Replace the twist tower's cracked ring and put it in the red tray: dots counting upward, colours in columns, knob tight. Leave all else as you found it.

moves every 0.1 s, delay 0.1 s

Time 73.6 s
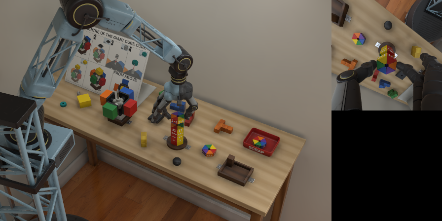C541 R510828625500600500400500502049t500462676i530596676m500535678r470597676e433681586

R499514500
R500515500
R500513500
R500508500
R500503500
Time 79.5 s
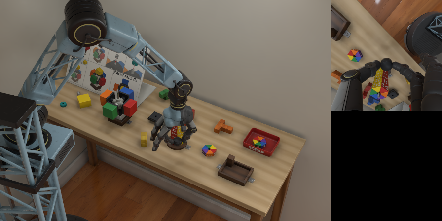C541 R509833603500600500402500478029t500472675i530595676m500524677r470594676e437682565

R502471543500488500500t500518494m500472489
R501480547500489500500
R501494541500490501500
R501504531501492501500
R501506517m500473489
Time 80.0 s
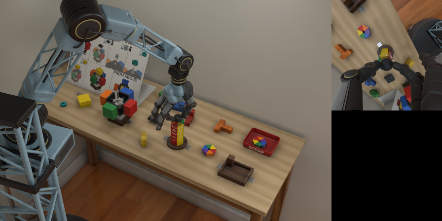C541 R510825623500600500408500461029t500472675i530594676m500524677r470594676e438683570

hold
R500500501500500499500
hold
hold
R499503499
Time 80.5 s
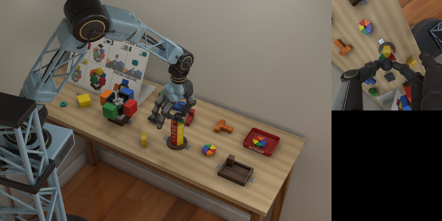C541 R510826625500600500409500460029t500472675i530594676m500524677r470594676e439683571

R498505499
R499507499
R499506500
R500505500
R500504500
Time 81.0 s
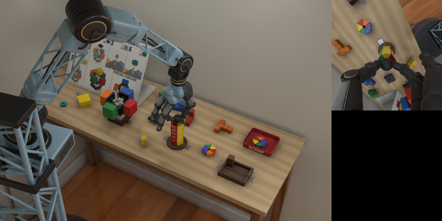C541 R510829625500600500409500460029t500472675i530594676m500524677r470594676e440684571

R500503500
hold
hold
R500501500500509500500
R500501500500519500500
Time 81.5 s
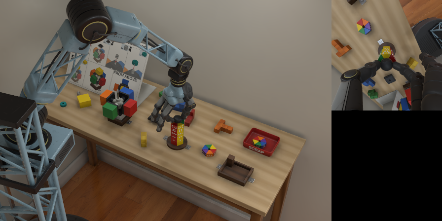C541 R510830625500600500407500463029t500472675i530594676m500524677r470594676e440684572

R500501500500534500500
R499501500500545500500
R499500500500551500500
R500500500500552500500
R500501500500552500500
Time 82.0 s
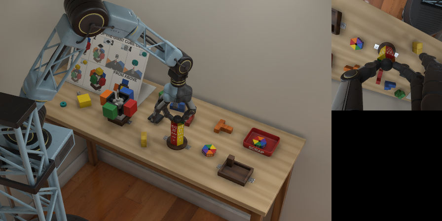C541 R509830625500600500406500535029t500472675i530594676m500524677r470594676e437682580

R500501500500552500500
R500500500500552500500
R500500500500552500500
R500500500500552500500
R500500500500552500500
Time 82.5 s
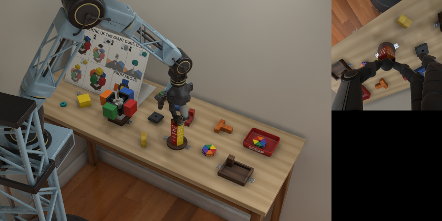C541 R509830625500600500470500595029t500472675i530594676m500524677r470594676e433681588

R500500500500551501500
R500500500500551501500
R500500500499551500500
R500500500499552500500
R500500500500552500500
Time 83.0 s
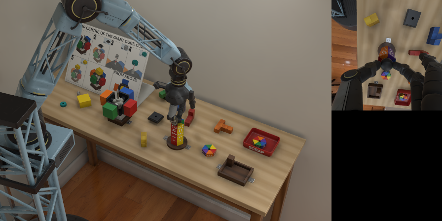C541 R509830625500600500556500583029t500472675i530594676m500525677r470594676e430681597

R500500500500552500500
R500500500500551500500
R500500500500551500500
R500500499500552500500
R500500499500552500500
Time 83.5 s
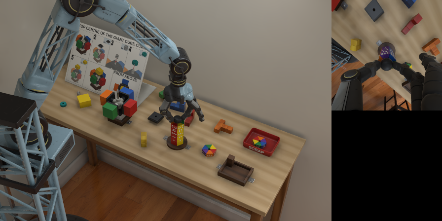C541 R510830625500600500600500507029t500472675i530594676m500525677r470594676e427681605

R500500499500551501500
R500500499500551501500
R500500499500551500500
R500500499499552500500t500517494m500474490
R500500499500552500500
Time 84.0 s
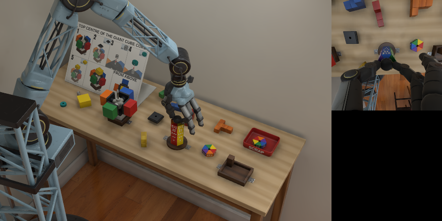C541 R510830625500600500567500426029t500472675i530594676m500524677r470594676e424683615

R500500500500551500500
R500500499500551500500
R500500499500551500500
R500500499500552500500e495506519
R499500499500552500500
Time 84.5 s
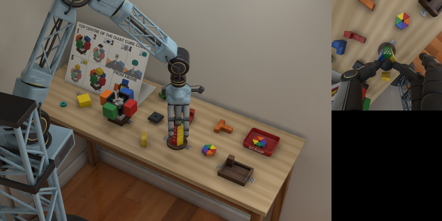C541 R510830625500600500484500401029t500472675i530594676m500524677r470594676e421686625

R500500500500552501500
R499500500500551501500
R500500500500551500500
R500500500500551500500
R499500500500546500500
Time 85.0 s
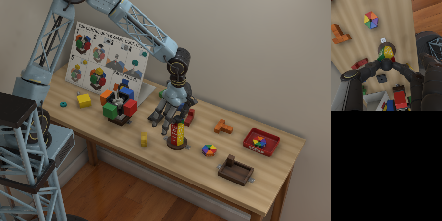C541 R509830625500600500413500451029t500472675i530594676m500524677r470594676e418691637

R500500500500535500500
R500500500500522500500
hold
hold
hold
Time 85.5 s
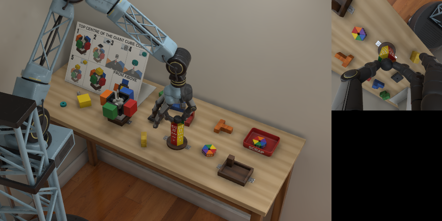C541 R509830625500600500401500485029t500472675i530594676m500524677r470594676e417694642

R500499500500500500500t500509498m500487496
Rt500501500m500499500
Rt500499500m500501500
hold
Rt500499500
R500500500500499500500i500502499m500501500r500502499
R501500500500491500500t500495500i500506497m500505500r500506498
R501499500500481500500t500494500i500517491m500507500r500517491
R501499500500467500500t500495500i500520488m500505500r500520489
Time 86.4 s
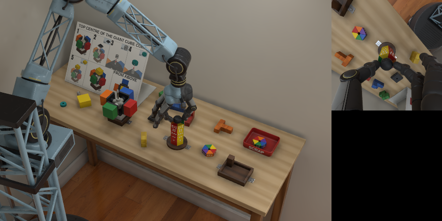C541 R510830625500600500403500477038t500468676i530598675m500529678r470598674e417693640

R500500500500456500500t500499500i500519488m500502500r500519488
R500500501500449499500i500513491r500513490
R500500500500448499500i500509493r500509493
R499499500500448500500i500505495
R500500500500449500500i500503497r500503497
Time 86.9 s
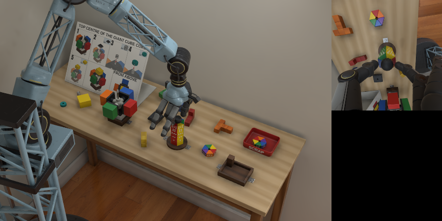C541 R510830625500600500448500414044t500465676i530622660m500533678r470623659e420687629

R500499501500449500500r500501499
R499499500500449500500r500502498
R499499501500448500500r500503497
R499500500500449500500i500501500r500504497
R499500500500449500500
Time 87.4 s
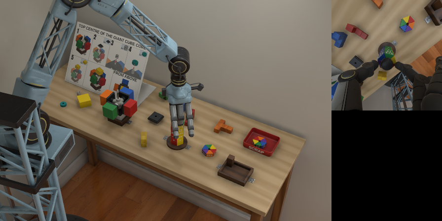C541 R509830625500600500535500406044t500465676i530624657m500533678r470622660e423684618

R499500500501449500500r500502498
R499500500501449500500r500501499
R499500499500449500500
R499499500500448500500
R500499499500448500500
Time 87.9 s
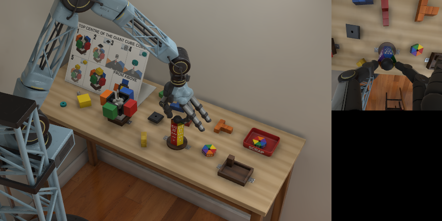C541 R509830625500600500595500469044t500465676i530625657m500533678r470625657e426682608

R500500499500449500500
R500500499500449500500
R499500500500449500500
R500499499501449500500
R500500499501449500500
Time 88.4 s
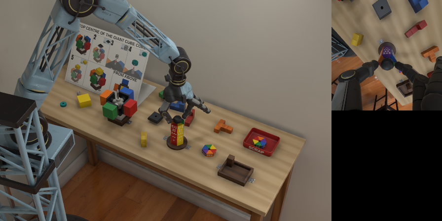C541 R509830625500600500583500556044t500465676i530625657m500533678r470625657e429681600

R500499499500449500500
R500500500500449500500
R500500500500448500500
R501500499500448500500
R501500499500449500500
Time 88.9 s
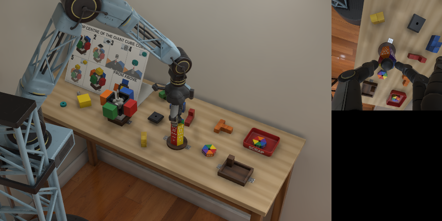C541 R509829625500600500507500600044t500465676i530625657m500533678r470625657e432681592

R501499500500449500500
R500500500500449500500e507502480
R500500500500449500500
R501500500500449500500
R501500500500448500500
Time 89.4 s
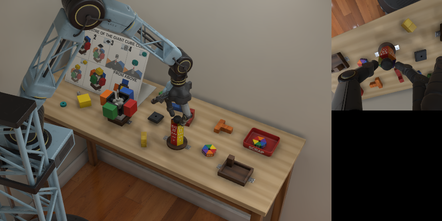C541 R509829625500600500433500574044t500465676i530625657m500533678r470625657e435681584

R501500500500448500500
R500500500501449500500
R500499501501449500500
R500500501500455500500
R500500501500465500500
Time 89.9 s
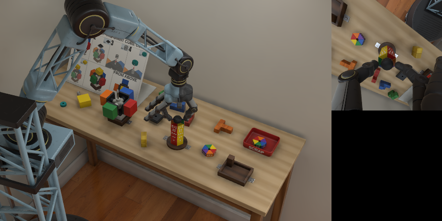C541 R510829625500600500401500485044t500465676i530625657m500533678r470625657e439683574

R500500501500478500500
hold
hold
hold
R500501500t500503500m500497500
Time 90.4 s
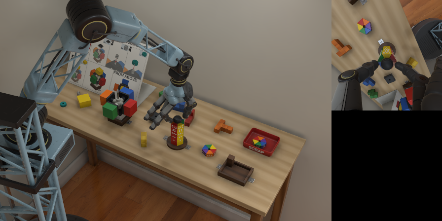C541 R510829625500600500409500459044t500465676i530625657m500533678r470625657e440684572

Rt500505500m500493500
Rm500495500
R500500499t500505500m500495500
Rt500505500m500501500
R500500500500501500500t500505500m500501500
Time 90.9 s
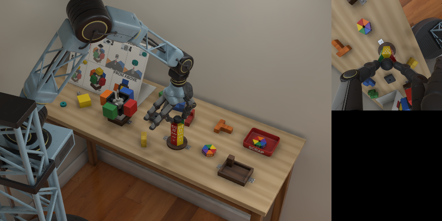C541 R510829625500600500409500460033t500471676i530625657m500528678r470625657e440684572

R500500500500509500500t500503499i500499501m500493498r500499501
R500499500500519500500t500510496i500495504m500480494r500494505
R500499499500533500500t500518493i500493506m500470488r500493506
R500499500500544500500t500518493i500493506m500471488r500492506
R500499500500551500500t500518494i500492506m500471489r500492506
